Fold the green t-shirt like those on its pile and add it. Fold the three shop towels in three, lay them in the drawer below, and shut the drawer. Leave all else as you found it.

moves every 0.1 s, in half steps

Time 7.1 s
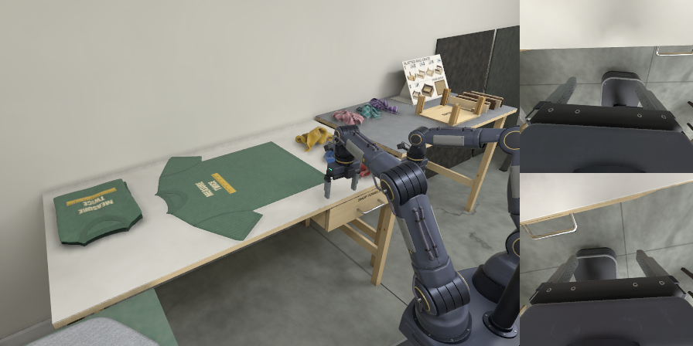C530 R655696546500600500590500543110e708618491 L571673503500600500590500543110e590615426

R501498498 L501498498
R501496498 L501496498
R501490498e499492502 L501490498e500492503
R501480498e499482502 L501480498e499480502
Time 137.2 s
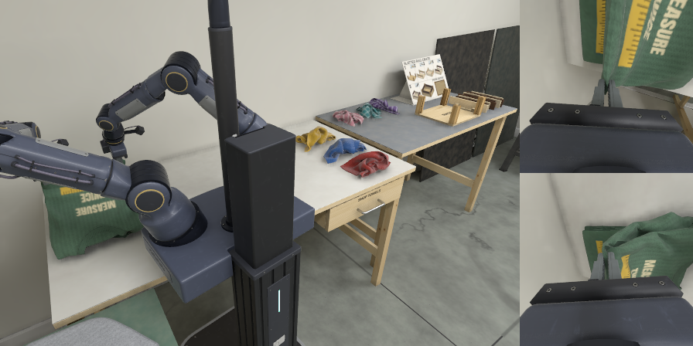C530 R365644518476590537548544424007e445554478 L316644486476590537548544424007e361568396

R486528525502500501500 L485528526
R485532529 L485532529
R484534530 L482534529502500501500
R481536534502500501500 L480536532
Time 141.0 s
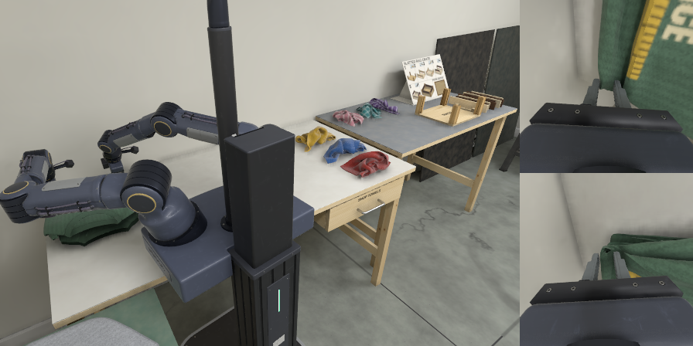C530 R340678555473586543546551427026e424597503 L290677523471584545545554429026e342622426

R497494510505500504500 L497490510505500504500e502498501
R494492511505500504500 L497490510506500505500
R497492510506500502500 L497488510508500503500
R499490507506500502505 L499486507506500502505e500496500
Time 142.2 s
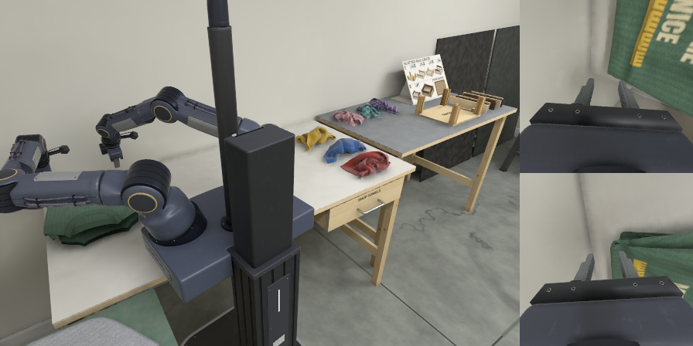C530 R343660555473586543546551428045e428582501 L293659520469582548544557431045e342609419

R527456488497492495500 L518454476495500496500
R527460488496486492505 L518458476495502496505
R528462487496482489500 L518460476492500497500
R532462485496480489500 L520458475492500497500
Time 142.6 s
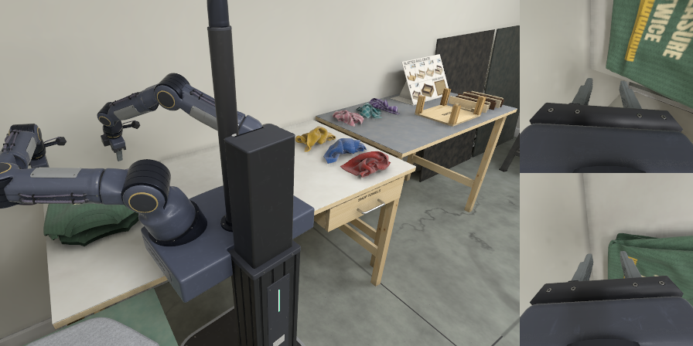C530 R348651553474589538556546431050e432572502 L297650514472585544546553428050e343602415

R535462484496480489500 L522460474494500495500
R538462484496480489505 L522460472494500495505
R541462484496480489500 L524460476492500497500
R542464485496482489500 L524462476491500495500
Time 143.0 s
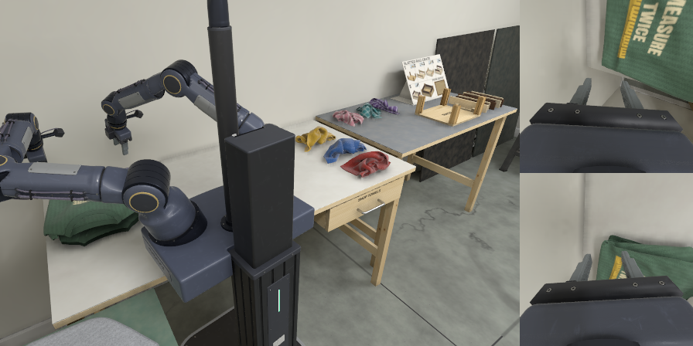C530 R356643549476592532569539440055e439562503 L301641509474588540547547426055e345596412

R545464484496482489500 L524460473491500495500
R548466481496480489505 L525460471494500495505
R550466481496480489500 L528464471494500495500
R553466481496482489500e541466512 L528462471492500497500
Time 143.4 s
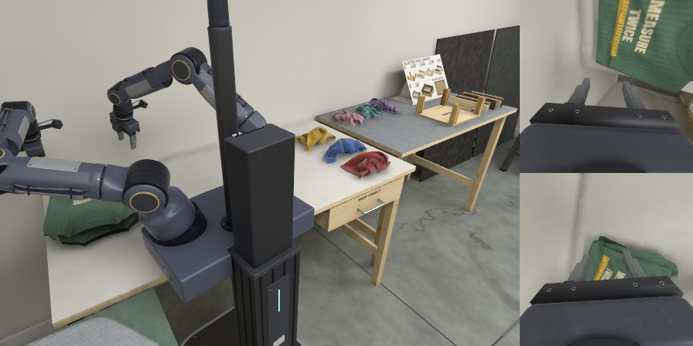C530 R366636546479594526580532450060e447553504 L306633503478591535549541423060e347589409

R556468480496482489500 L529462472492500497500
R558468481496480489505 L531464471494502495505
R559468480496480489500 L529464469494502495500
R560470478496482489500 L530466468492500497500
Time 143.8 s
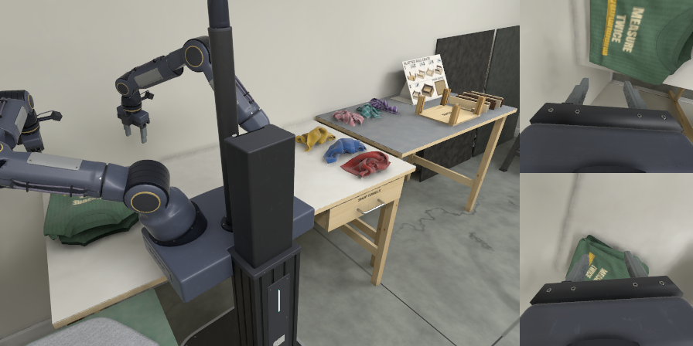C530 R378629542483596521589524462065e458546506 L312626497481593530550536421065e350583406

R566472478496482489500 L532466469491500495500
R567472479496480489505 L532466469492500494505
R568472477496480489500 L533468467494500495500
R566476478496482489500 L533470467492500497500
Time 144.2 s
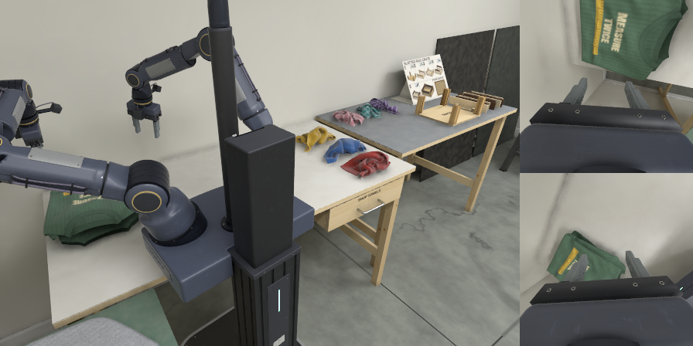C530 R392623537488598516596515475070e469539506 L318619490484595525551530419070e353578402

R542486485498490493500 L523480480
R516494495
hold
R502498501500500500500
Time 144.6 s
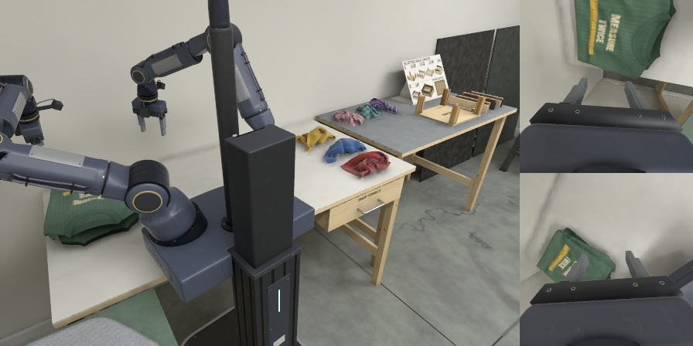C530 R397622536491598515597512479070e473537506 L321617487485596523552527419070e355576401

R503500500500498500500
R499506492498492499500
R492516484498486499500
R487522477498482496500
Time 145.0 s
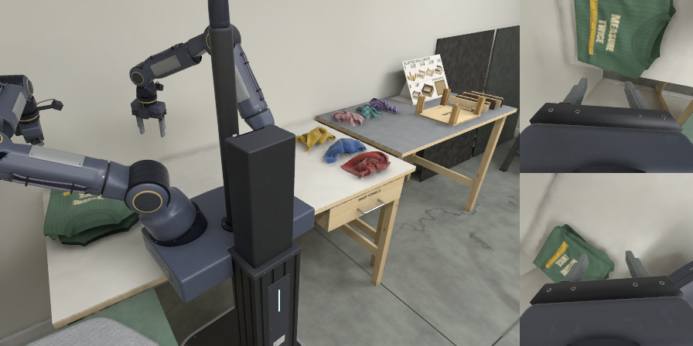C530 R396623534491599514598511485070e472538507 L321616487485596523551527419070e355576401

R485524473497478495500
R482526471495474496500
R480530467495470496500
R480532467497470495500
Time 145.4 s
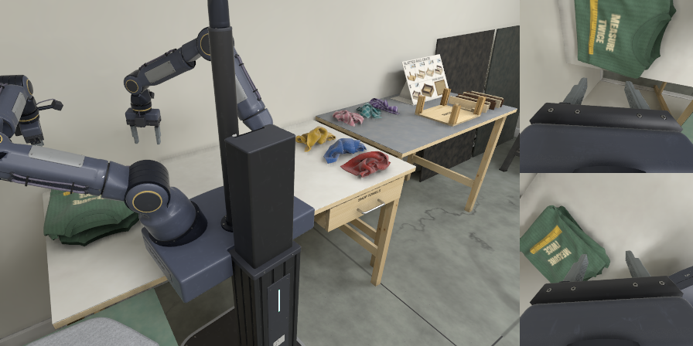C530 R391630528492599509600507504070e467540508 L321617487485596523551527419070e355576401

R480534464497468495500
R478536463497468495500
R479534466495468496500
R481532465494470495500
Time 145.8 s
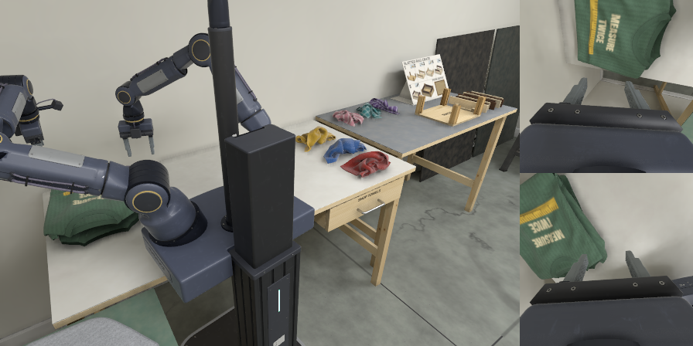C530 R386638520495600505596503528070e460545508 L321617487485596523551527419070e355576401

R483530466495470494500
R482528471497472495500
R484526472497476498500
R487522475497480498500
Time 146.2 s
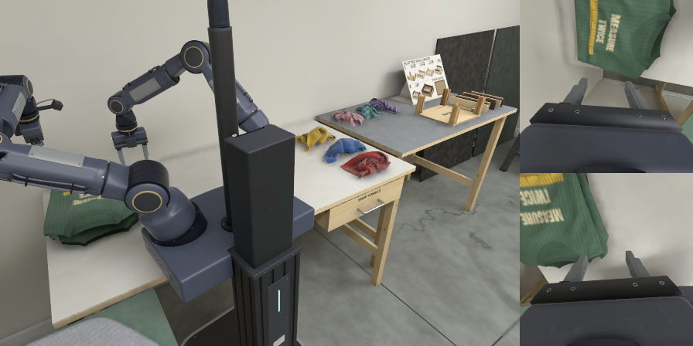C530 R382644513499600501588501547070e453550509 L321617487485596523551527419070e355576401

R492516481497484498500
R497508490498490499500
R500502497
hold
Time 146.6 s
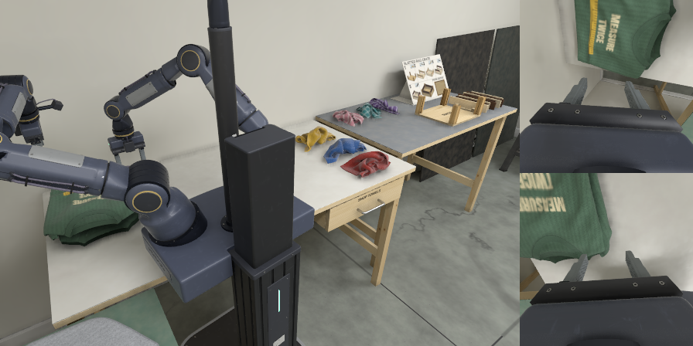C530 R380647510500600500584500554070e451552509 L321617487485596523551527419070e355576401

hold
hold
hold
R504498498
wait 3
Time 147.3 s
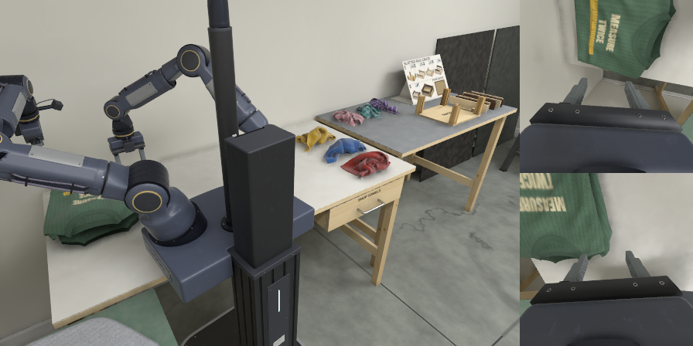C530 R380647510500600500584500554070e451552509 L321617487485596523551527419070e355576401

R507516491498500503496
R512536481497500508491
R515550474494500511500
R516558470493500512485
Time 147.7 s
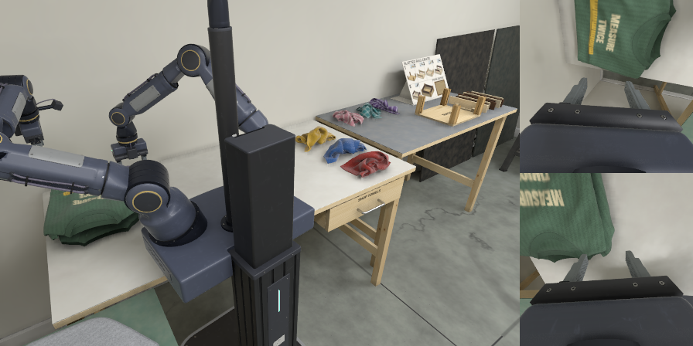C530 R382654507495600497584505554070e451552509 L321617487485596523551527419070e355576401

R517566468493500512500
R519570466492500514479
R519566466492500514500
R517562468492500514481
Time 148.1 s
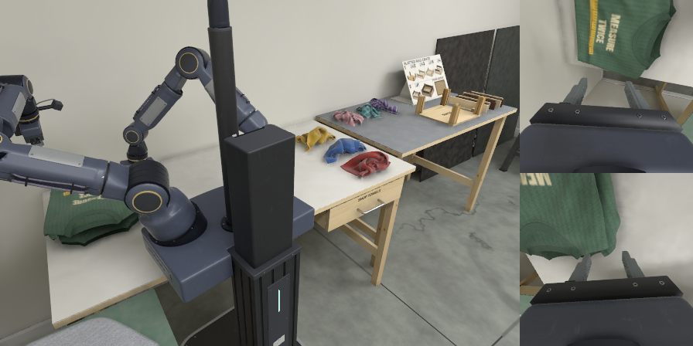C530 R385669500486599491583517553050e449555511 L321617487485596523551527419070e355576401

R514552473493500512500
R513540480494500508500
R510522487
hold
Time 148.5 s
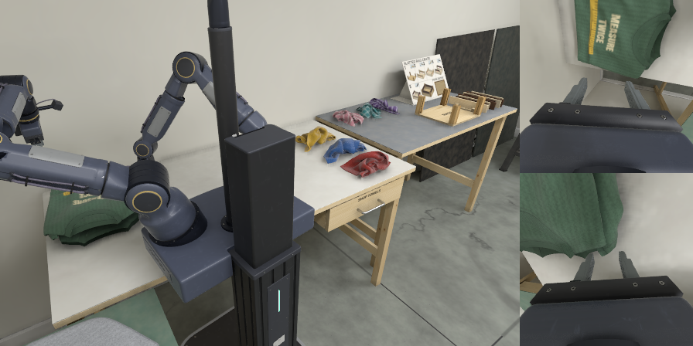C530 R388678495480597487582524552046e446558512 L321617487485596523551527419070e355576401

hold
hold
R499508502498490506505
R498518503493478509510
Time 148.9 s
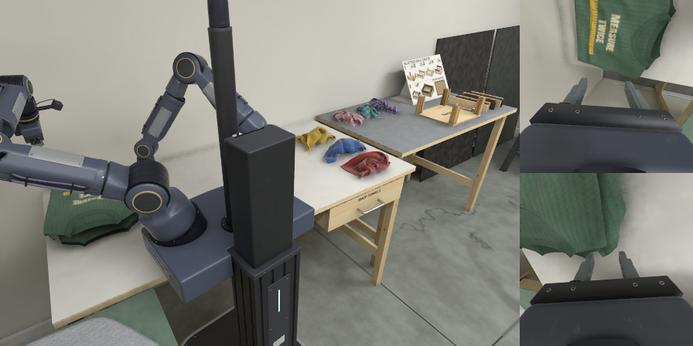C530 R387679495478596485578526556046e446559513 L321617487485596523551527419070e355576401

R498524503491472511500 L503498500
R498528503491472511500
R500530500493476509500
R500530500494480508500
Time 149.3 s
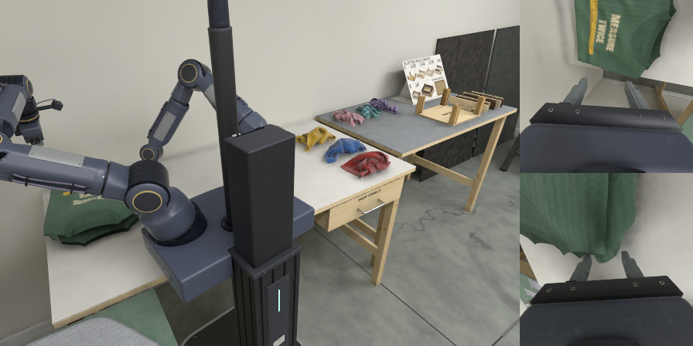C530 R386686496476594474564535568056e445567526 L321617487485596523551527419070e355576401

R500524500496488505500
R502520501498494503500
R501518498500498500494
hold
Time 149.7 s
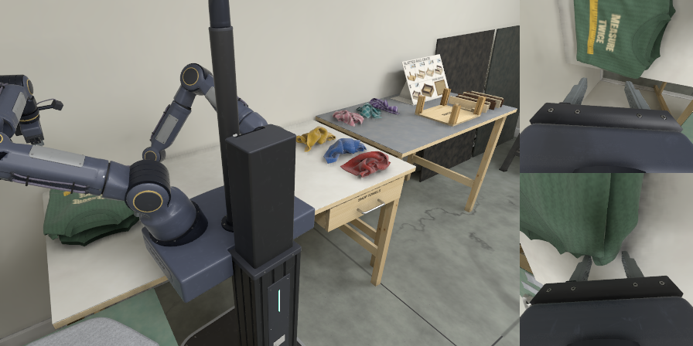C530 R386688496475592471560538570056e445572531 L321616487485596523551528419070e355576401

hold
hold
hold
hold
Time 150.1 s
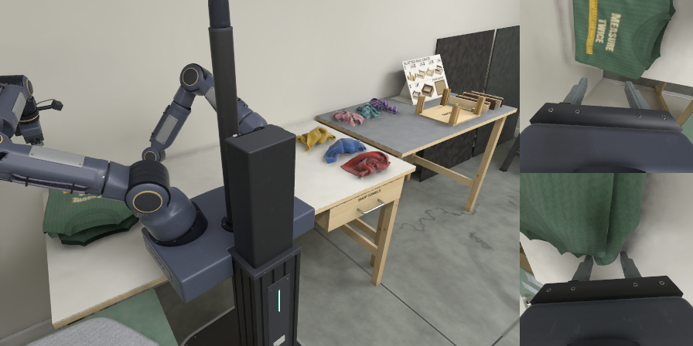C530 R386688495474592471559539570050e445572531 L321617487485596523551527419070e355576401

hold
hold
R502506501502500497490
R500506500504500495490
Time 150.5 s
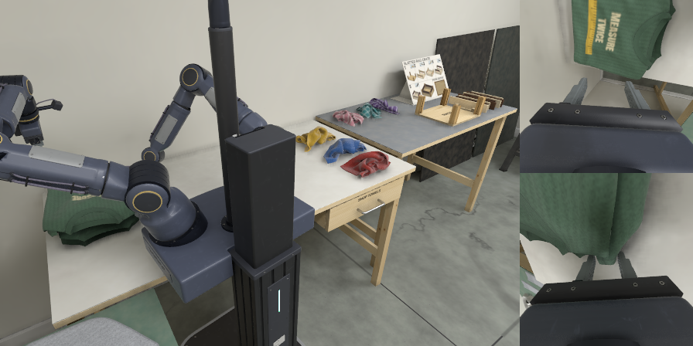C530 R386688495475592471559539571041e445572531 L321617487485596523552527419070e355576401

R503506500507502491496
R501502498513502487500
R500500497517502485490
R498500496520502480500
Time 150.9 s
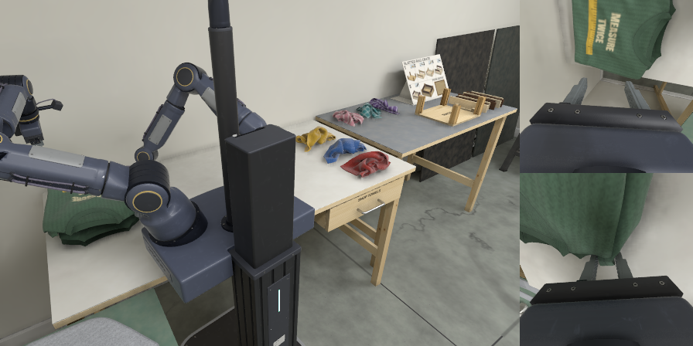C530 R385687494482596479562528573032e442569523 L321617487485596523551527419070e355576401

R501500498524502478492
R500500497526500477500
R498500496523500480490
R498502493519500482500
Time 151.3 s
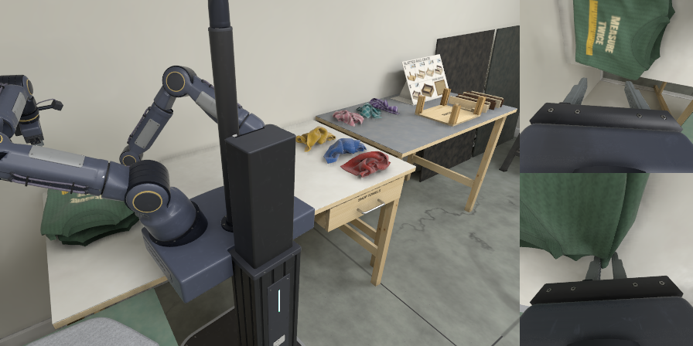C530 R385686494496600496565505576018e437567508 L321617487485596523551527419070e355576401

R498504493513500490494
R496506492505500497500
R502508494502500497495
R502508494
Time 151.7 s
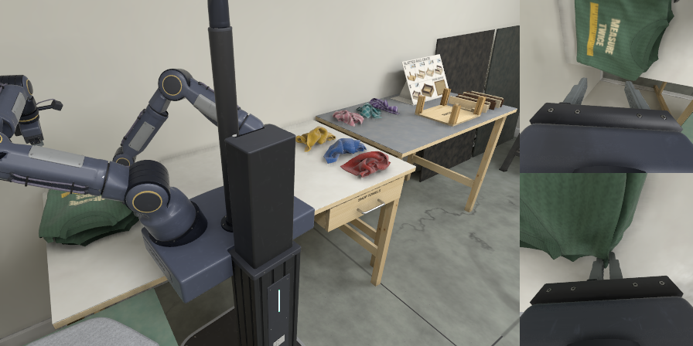C530 R383685493500600500565500576009e435568502 L321617487485596523551527419070e355576401

R501508493500500500495
R499508492498500499495
R502508494
R502508494
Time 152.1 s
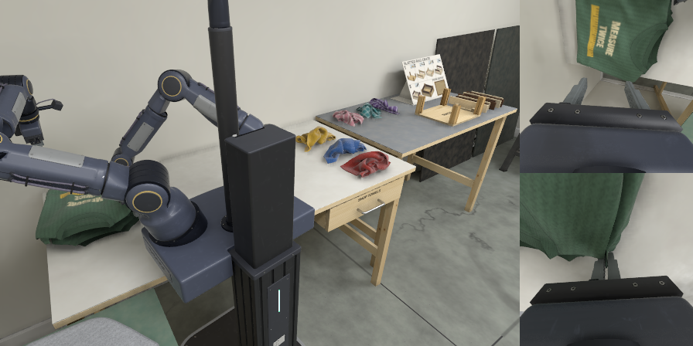C530 R382685492500600500565500576005e435569502 L321616487485596523551527419070e355576401

hold
hold
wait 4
R501504493
R502500491
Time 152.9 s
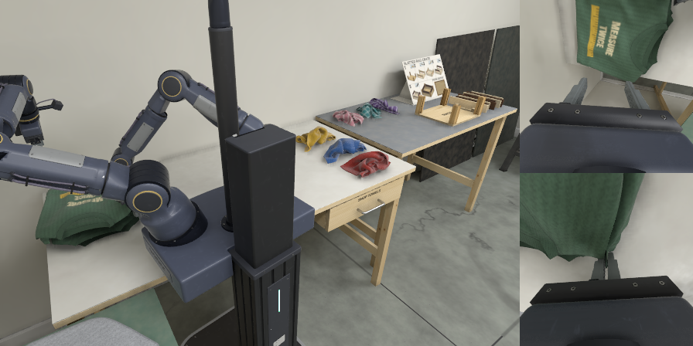C530 R382685492500600500565500576005e435569501 L321616487485596523551527419070e355576401

R502494491
R502490491
R500490490
R499492489
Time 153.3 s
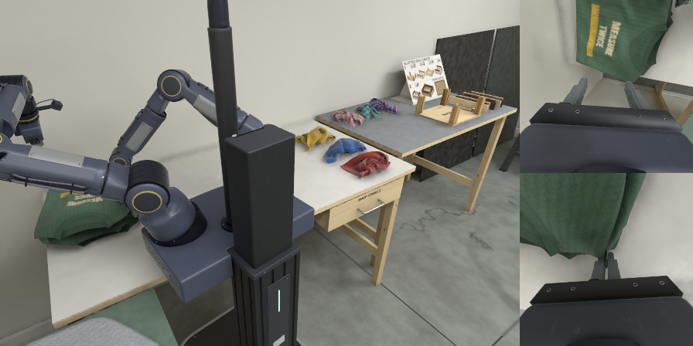C530 R382684490500600500565500576005e435568501 L321616487485596523552527419070e355576401

R495494486
R492496484
R489496481
R488498483e494510495
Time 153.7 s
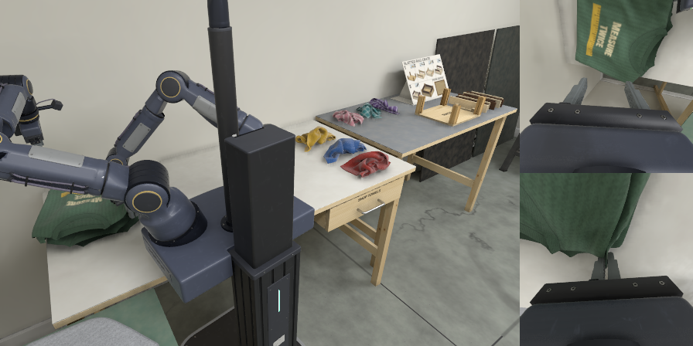C530 R380683487500600500565500576005e434569498 L321616487485596523551527419070e355576401

R488498483e492512494
R488498483e492510491
R488498483e493510489
R490500484e493510492
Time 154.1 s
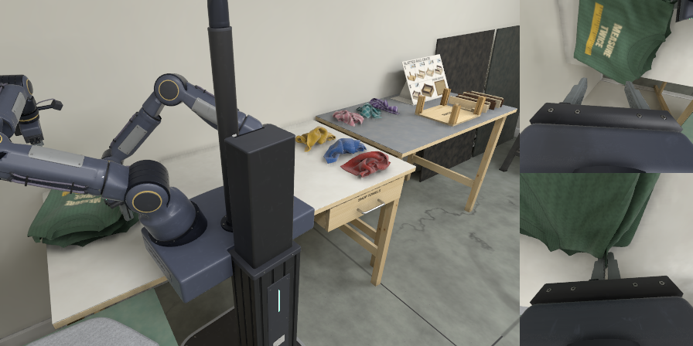C530 R377683483500600500565500576005e433571497 L321616487485596523551527419070e355576401

R496500492
hold
hold
hold
hold
